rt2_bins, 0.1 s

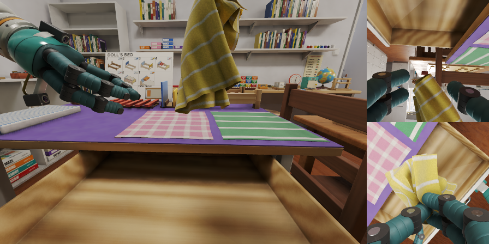R 453 -31 1069, 0 0 -100, -78 -63 0, 0, tips 0 -5 146, 12 2 147, -12 5 147. L 415 108 903, 1 -88 -48, 100 1 -1, 41, tips 0 30 146, 12 -28 147, -12 -29 147. Base. Head 3 17. Camera 186 5 933, 95 5 -30, 5 -100 0

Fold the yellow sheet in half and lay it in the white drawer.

0 129 127 128 128 128 138 255 128 128 128 128 128 128 128 128 128 128 126 128 125 128 128 174 128 128 128 128 128 128 128 128 128 128 128 128 128 128
